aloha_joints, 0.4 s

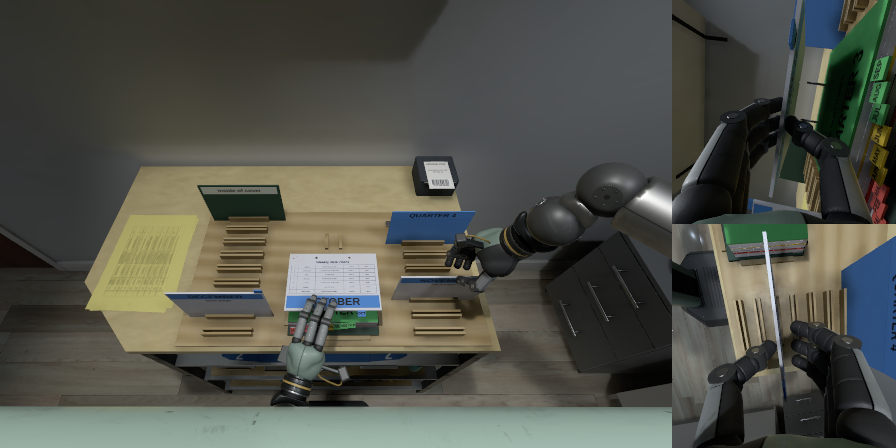R joints 40 67 -52 117 -72 -12 130, 433 -271 175, 11 29 -95, 99 -4 10, 16, tips 0 -18 145, 23 16 146, 0 16 146, -23 16 146. L joints -9 23 -74 89 65 23 24, 373 28 127, 95 -30 13, 12 -7 -99, 0, tips 0 8 144, 23 -7 147, 0 -7 146, -23 -7 146. Torso joints 898. Base. Head 0 55. Camera 125 -2 794, 57 0 -82, 0 -100 0
[-0.164, 0.401, -1.300, 1.549, 1.133, 0.397, 0.413, 0.00, 0.000, 0.008, 0.144, 0.023, -0.007, 0.147, 0.000, -0.007, 0.146, -0.023, -0.007, 0.146, 0.691, 1.172, -0.914, 2.046, -1.261, -0.204, 2.273, 0.13, 0.000, -0.018, 0.145, 0.023, 0.016, 0.146, 0.000, 0.016, 0.146, -0.023, 0.016, 0.146, 0.898, 0.000, 0.000, 0.000, 0.001, 0.959]

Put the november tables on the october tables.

[-0.169, 0.394, -1.294, 1.532, 1.126, 0.391, 0.424, 0.00, 0.000, -0.021, 0.125, 0.023, 0.012, 0.136, 0.000, 0.011, 0.137, -0.023, 0.008, 0.138, 0.691, 1.172, -0.914, 2.046, -1.260, -0.204, 2.273, 0.13, 0.000, -0.018, 0.145, 0.023, 0.017, 0.146, 0.000, 0.016, 0.146, -0.023, 0.016, 0.146, 0.898, 0.000, 0.000, 0.000, 0.001, 0.959]
